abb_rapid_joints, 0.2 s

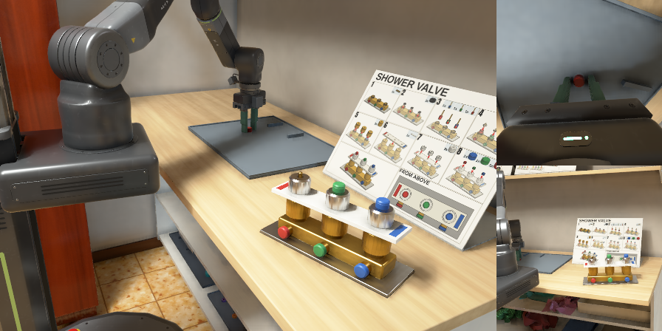R joints -42 66 70 0 44 105, 541 344 822, 0 0 -100, 89 45 0, 34. Torso joints 539. Base. Camera 53 -951 1258, 33 86 -38, 94 -34 2
MoveAbsJ [-41.9,65.8,70.3,0.1,43.7,104.9], vmax, fine, tool0;
g_MoveTo 33.9;
Set_torso [539.3];
Set_base [0.0,0.0,0.0];

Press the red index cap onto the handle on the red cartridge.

g_MoveTo 9.9;
Set_base [0.0,0.1,0.0];
